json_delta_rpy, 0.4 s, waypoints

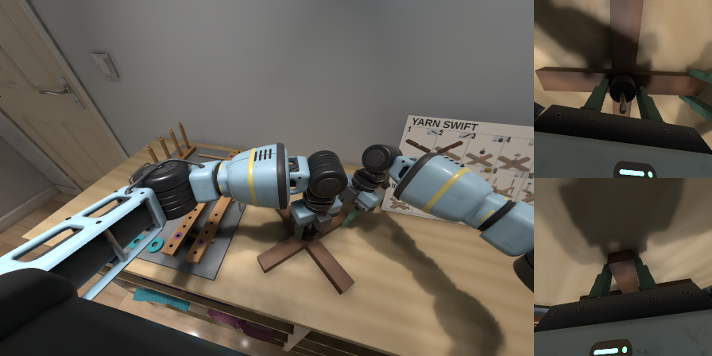R 569 -123 23, -22 24 -94, -72 -70 -1, 40. L 478 -28 48, 0 0 -100, 55 -83 0, 50. Base. Head 14 43. Camera 198 20 488, 71 17 -68, 24 -97 0

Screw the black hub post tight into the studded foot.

{"right": {"position": {"x": -0.2, "y": 0.1, "z": 0.0}, "rotation": {"roll": 0.0, "pitch": -0.1, "yaw": 0.0}, "grip": 0.35}, "left": {"position": {"x": -0.4, "y": 0.0, "z": 0.4}, "rotation": {"roll": 0.1, "pitch": 0.0, "yaw": 48.8}}, "base": {"forward": 0.0, "left": -0.2, "turn_left": 0.0}, "head": {"pan": -0.2, "tilt": -0.1}}
